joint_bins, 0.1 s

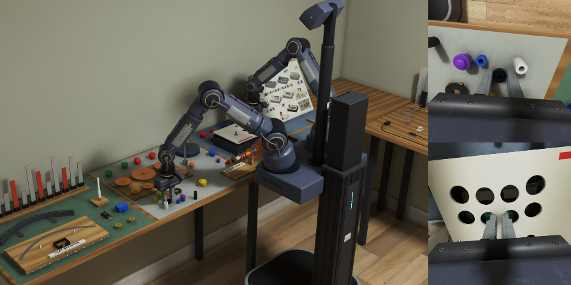R joints -13 48 -9 91 -18 44 20, 514 -147 76, 0 2 -100, 0 100 2, 9. L joints 50 36 -9 93 -10 35 -49, 307 575 15, 0 0 -100, 0 100 0, 26. Torso joints 540. Base. Camera -1454 1953 1372, 66 -61 -44, -68 -73 0

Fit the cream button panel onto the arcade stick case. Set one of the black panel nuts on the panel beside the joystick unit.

128 129 128 128 128 127 128 15 128 128 128 128 128 128 128 42 128 128 128 128
